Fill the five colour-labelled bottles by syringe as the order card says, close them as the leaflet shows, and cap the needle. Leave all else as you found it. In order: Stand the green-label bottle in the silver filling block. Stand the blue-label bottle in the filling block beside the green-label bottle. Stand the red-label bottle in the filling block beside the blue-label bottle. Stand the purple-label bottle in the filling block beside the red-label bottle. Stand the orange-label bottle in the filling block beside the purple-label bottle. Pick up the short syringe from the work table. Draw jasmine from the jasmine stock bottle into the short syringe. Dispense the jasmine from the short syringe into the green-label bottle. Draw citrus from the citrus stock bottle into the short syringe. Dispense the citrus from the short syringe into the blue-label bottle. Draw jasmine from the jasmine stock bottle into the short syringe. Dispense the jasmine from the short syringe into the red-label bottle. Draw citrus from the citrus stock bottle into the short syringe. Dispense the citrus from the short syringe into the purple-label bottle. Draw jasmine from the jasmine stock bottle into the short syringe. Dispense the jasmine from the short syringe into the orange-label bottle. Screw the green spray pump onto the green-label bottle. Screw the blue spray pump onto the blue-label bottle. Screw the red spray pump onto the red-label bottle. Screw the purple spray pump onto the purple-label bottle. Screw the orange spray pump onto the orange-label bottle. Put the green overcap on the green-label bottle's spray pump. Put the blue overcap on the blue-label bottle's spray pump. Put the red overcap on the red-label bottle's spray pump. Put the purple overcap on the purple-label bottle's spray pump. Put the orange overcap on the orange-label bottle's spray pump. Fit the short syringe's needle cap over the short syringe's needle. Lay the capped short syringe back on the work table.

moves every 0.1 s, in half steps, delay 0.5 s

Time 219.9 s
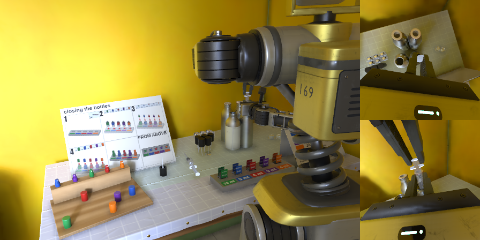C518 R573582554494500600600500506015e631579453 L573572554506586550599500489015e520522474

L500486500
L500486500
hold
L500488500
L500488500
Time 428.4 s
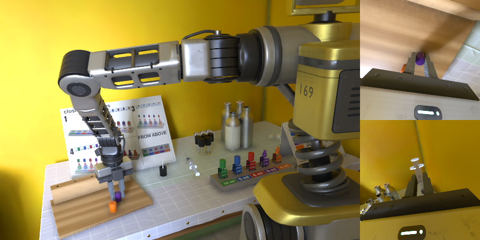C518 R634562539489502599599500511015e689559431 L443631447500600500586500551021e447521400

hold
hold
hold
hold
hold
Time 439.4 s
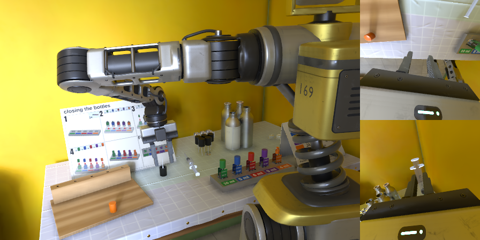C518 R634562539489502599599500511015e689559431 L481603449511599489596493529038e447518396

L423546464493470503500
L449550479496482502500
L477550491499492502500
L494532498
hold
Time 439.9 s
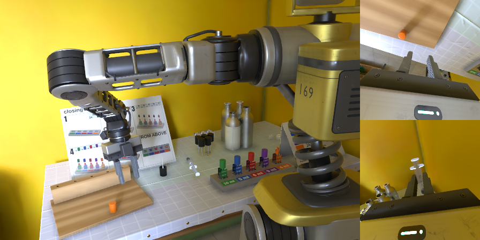C518 R634562539489502599599500511015e690559432 L452611436514598486578497563038e448519384

hold
hold
hold
hold
hold
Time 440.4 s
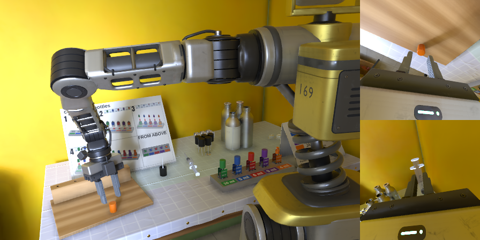C518 R634562539489502599599500511015e690559432 L443622432515598486570500572038e447519389

L502518501
L501536503500500500492
L501538503
L502530501
L501516498
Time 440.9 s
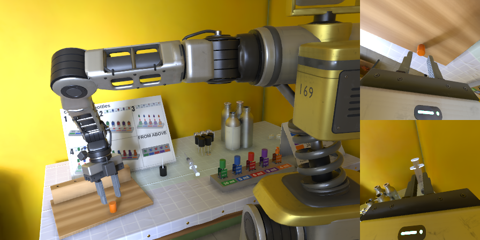C518 R634562539489502599599500511015e690559431 L443622432515598486570500571038e447519389

hold
hold
L499500502500500500483
hold
hold
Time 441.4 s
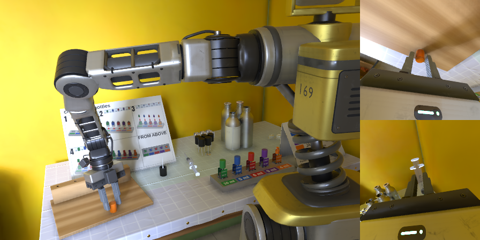C518 R634562539489502599599500511015e690559432 L443630433515598486570500571030e447520396

hold
hold
hold
hold
hold
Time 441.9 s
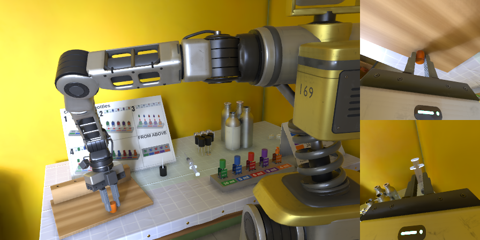C518 R634562539489502599599500511015e690559431 L443630433515598486570500572021e447521397

hold
hold
hold
hold
hold
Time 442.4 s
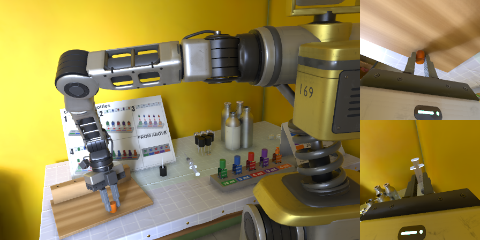C518 R634562539489502599599500511015e690559431 L443630433515598486570500571021e447521397

hold
hold
hold
hold
hold
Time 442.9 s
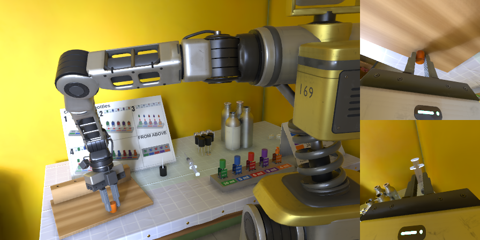C518 R634562539489502599599500511015e690559431 L443630433515598486570500571021e447521397

hold
hold
hold
hold
hold
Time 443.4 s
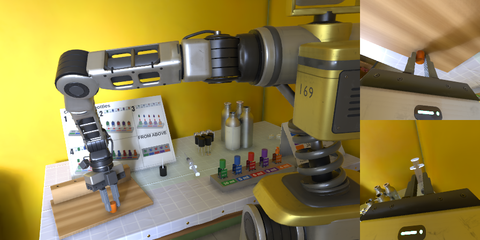C518 R634562539489502599599500511015e690559431 L443630433515598486570500571021e447521397

hold
hold
hold
hold
hold
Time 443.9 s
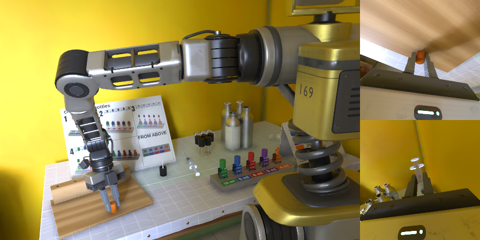C518 R634562539489502599599500511015e690559431 L443630433515598486570500571021e447521397

hold
hold
hold
hold
hold
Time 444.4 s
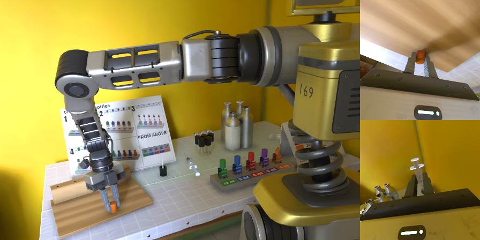C518 R634562539489502599599500511015e690559431 L443630433515598486570500571021e447521397

hold
hold
hold
hold
hold
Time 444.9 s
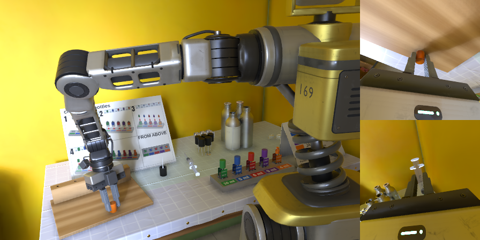C518 R634562539489502599599500511015e690559431 L443630433515598486570500571021e447521397

L500476500
L500450500
L501434498
L506432502
L526438511498498499500
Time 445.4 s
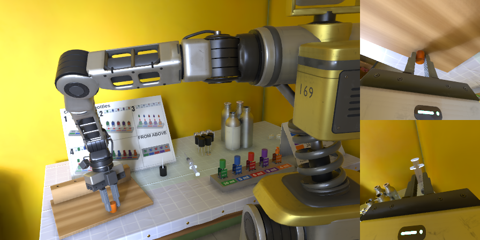C518 R634562539489502599599500511015e690559431 L443630433515598486570500571021e447521397

L549448521
L572460532500496500500
L589472539500496500500
L595478541498496499500
L595480541498496499500
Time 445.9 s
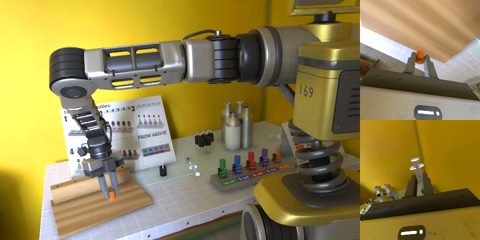C518 R634562539489502599599500511015e690559431 L444616433515598486570500572021e448518384

L595480541501496498500
L595478541501494498500
L595478541500494500500
L595480541500496500500
L597482542501496498500
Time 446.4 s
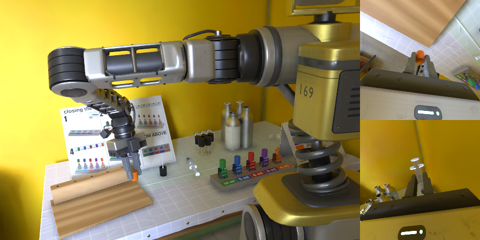C518 R634562539489502599599500511015e690559431 L464607442515598486567500574021e448518387

L597482542501494498500
L597484542500494500500e518500597
L595488541500496500500e528500601
L594492543501496498500e534504596
L597494542501494498500e544510595
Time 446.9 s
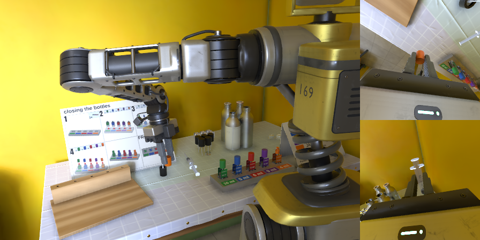C518 R634562539489502599599500511015e689559432 L490601453515598487564501577021e447519403

L597494542501494498500e554506595
L597494542500496500500
L596494544500496500500
L597494542501494498500
L597494542501494498500
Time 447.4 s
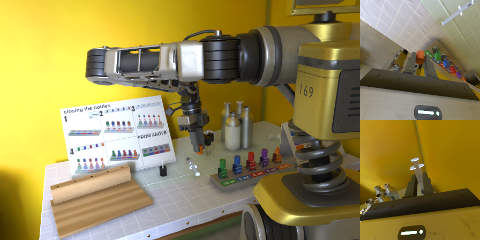C518 R634562539489502599599500511015e689559431 L516598464516598487561500579021e453521430

L597494542501496498500
L597494542501496498500
L596494544501494498500e587498550
L596494544e593498544
L596494544502496501500e594504536
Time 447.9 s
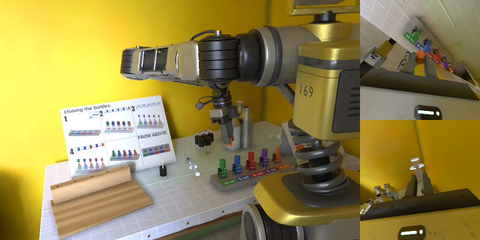C518 R634562539489502599599500511015e689559431 L543596476516598488557500582021e470523454

L595496541502494501500
L591506540501494498500
L571534531501496498500
L544560520501496498500
L521560512
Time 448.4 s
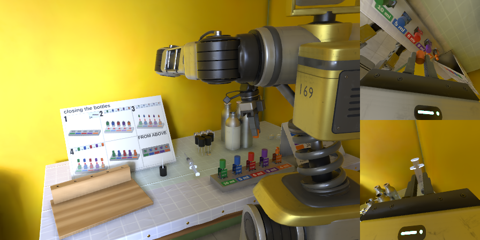C518 R634562539489502599599500511015e690559432 L570595488517598489553500585021e494524469

L507546505
L500526500
hold
hold
hold
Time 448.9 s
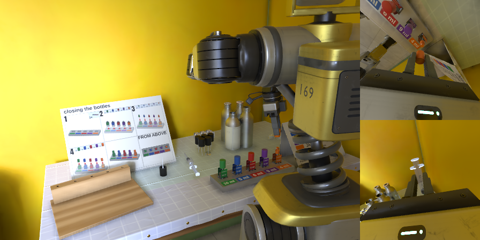C518 R634562539489502599599500511015e690559432 L591601497518598489549500587021e517530473

L499500502
hold
L500504500
L498514499
L498524499
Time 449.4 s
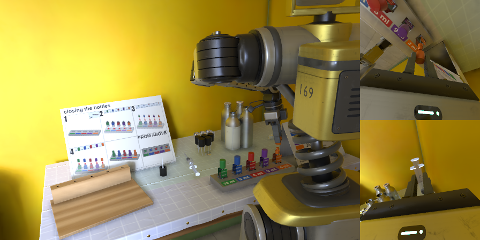C518 R634562539489502599599500511015e690559432 L592607497518598490549500587021e519534472

L498526499
L499526497502514501500
L500520500502552501500
L500514500500586500500
L498510499500600500500
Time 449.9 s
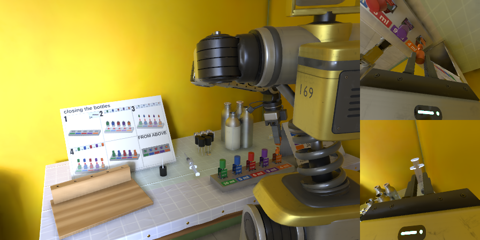C518 R634562539489502599599500511015e690559432 L591608497518598490549500587021e519534472

L497512498500604500500
L496512499502606501500
L498502499502604501500
L497500501502604501500
L499502502499592502500
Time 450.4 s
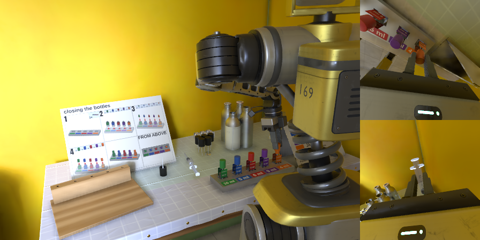C518 R634562539489502599599500511015e690559432 L591614497514598485576500565021e524538471

L499502502499552502500
L500502500500516500500
hold
hold
hold
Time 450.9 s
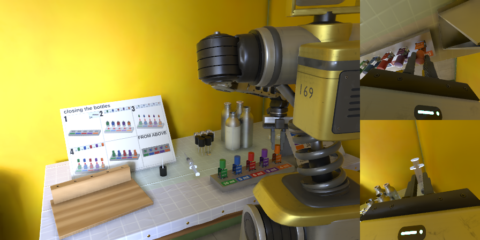C518 R634562539489502599599500511015e690559432 L591616497495598481596500473021e537538469

L500506500
L500512500
L500516500
L499518502
L499520502
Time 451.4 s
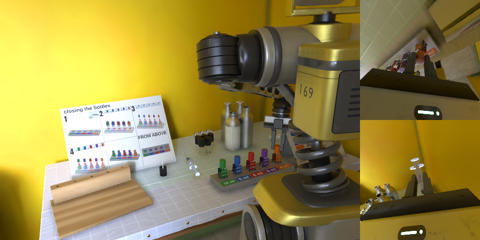C518 R634562539489502599599500511015e690559432 L591616497490598482587500451021e540538469

hold
hold
hold
hold
hold
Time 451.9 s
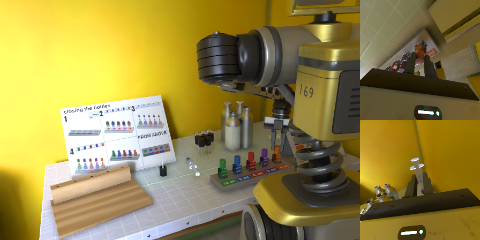C518 R634562539489502599599500511015e690559431 L591617497490598482587500451021e541539468

L497508501
L497500501501500498511
hold
L500500500
hold
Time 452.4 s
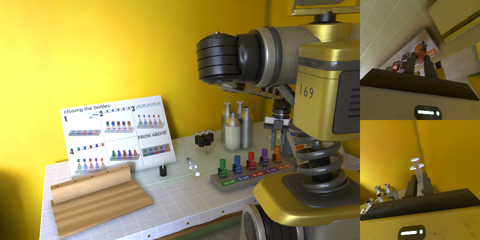C518 R634562539489502599599500511015e690559431 L591617497490598481587500451021e541539468

L500494500
L500472500
L497446501502498501497
L488422504506492502500
L472416510511484502500
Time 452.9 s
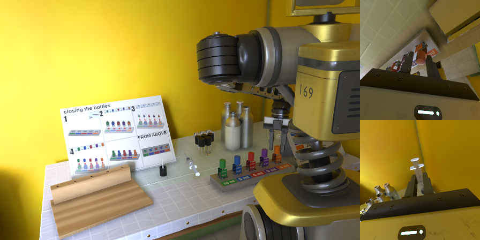C518 R634562539489502599599500511015e690559432 L590617497491598482587499451032e540539469

L437444518513480499500
L409480523514478497495
L394500527513478499500
L393506526513478499500
L393506526514478497500
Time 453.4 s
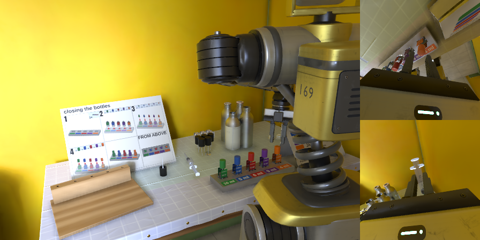C518 R634562539489502599599500511015e690559432 L589606497491598484589501454029e535532472

L391506528514480497495
L393506529513480499500
L394506527513478499500
L393506526514478497500
L391506528516478499495
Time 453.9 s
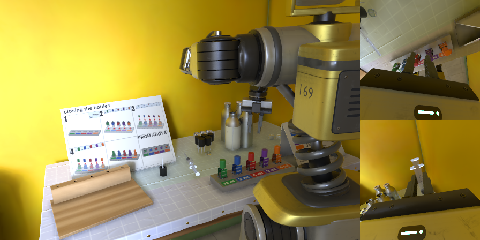C518 R634562539489502599599500511015e690559432 L566599504494600496596505473024e509525473

L391504528516478499500e436492459
L394508527514478497500e443496459
L405528525514478497500e458508466
L424552519514478497500
L455572513511484498500
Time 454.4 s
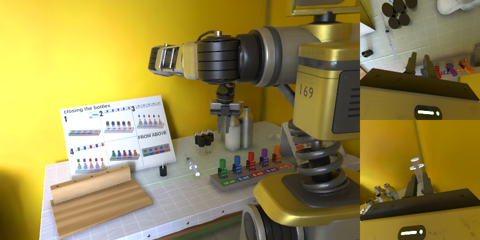C518 R634562539489502599599500511015e690559432 L537601511496600508600505494019e485523465

L482584505508490498500
L496578502
L502560501
L502534501
hold
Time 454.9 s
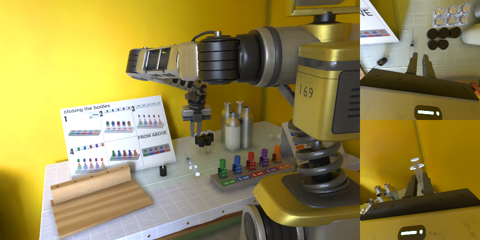C518 R634562539489502599599500511015e690559432 L509609518495598521599501517014e472527455

hold
hold
hold
hold
hold
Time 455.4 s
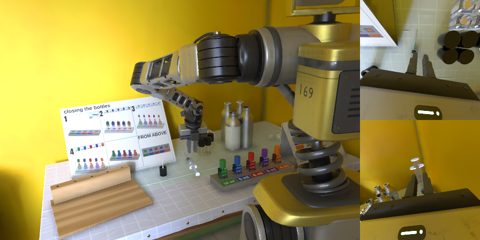C518 R634562539489502599599500511015e690559432 L508625519495597524598500520014e475534456

hold
L507520500
L513536502500502500500
L509534501
L500522500
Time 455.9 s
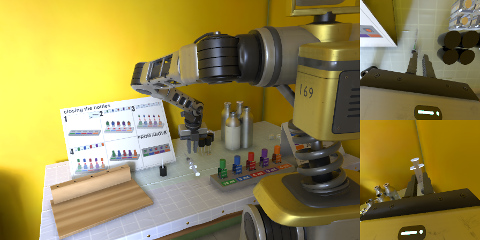C518 R634562539489502599599500511015e690559432 L508625519495597524598500519014e475534456

L491516499
L489512498
L492514497
L496516499
hold
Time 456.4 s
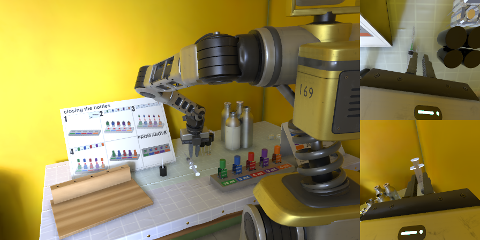C518 R634562539489502599599500511015e690559432 L510630519495597524598500519014e478537457

hold
hold
L500500500500500500486
hold
hold
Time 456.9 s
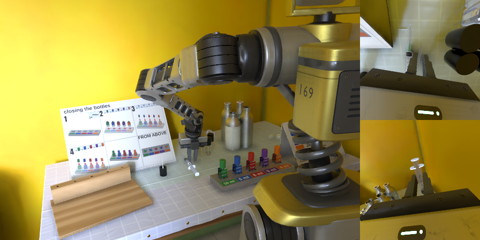C518 R634562539489502599599500511015e690559432 L508635519495597524598500519014e478539456

hold
hold
hold
hold
hold
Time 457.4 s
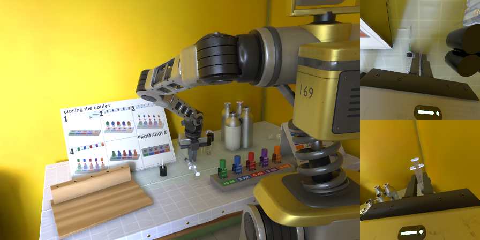C518 R634562539489502599599500511015e690559432 L508635519495597524598500519006e478540456

hold
L500474500
R496500499 L500446500
R474500492500498500500 L500426500
R446498483500496500500 L503420499499498497500
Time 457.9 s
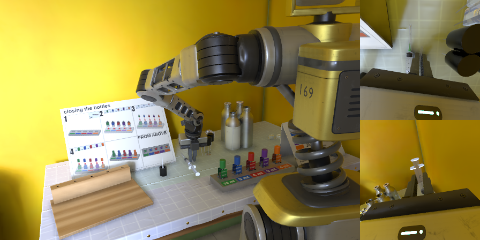C518 R634562539489502599599500511015e690559432 L508635519495597524598500519005e478540456

R420498475500494500500 L508426498500488486500
R402498469500492500500e458536519 L518438495501476474500
R396496468500492500500e451538522 L527456492502466462500
R394496467500490500500e444542522 L532468493503460453500
R396498468500490500500e438542520 L533476491501458452500
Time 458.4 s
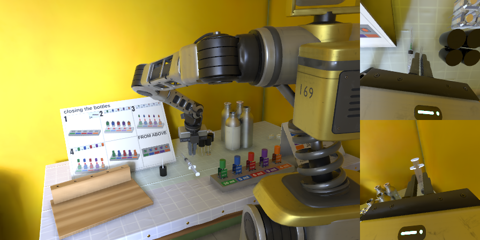C518 R632562538488502599599500512015e689560432 L508625519495597524598500518005e474534455

R396498468500490500500e433540520 L534476492498458450500
R397498466500492500500e429536519 L534476492493458449500
R396498465500492500500e424532516 L533476491492460448500
R394498467500490500500e422528515 L533476491489462449500
R396498468500490500500e422524512 L534478489486464449500
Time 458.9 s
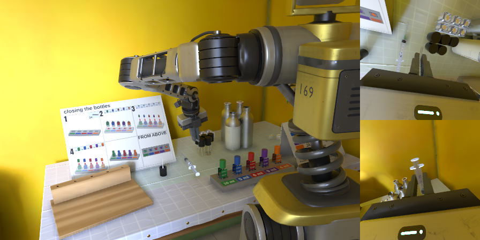C518 R606561530481502598598500519015e676571437 L513610517515595527587474541005e466529448

R396498468500492500500e418520510 L534486489483466447500
R396498465500490500500e418514507 L534494489478468446500
R397498466500490500500e419510505 L534502489476470447500
R401498468500492500500e422506505 L535506488474472446500
R419498474500492500500 L535508488471476446500
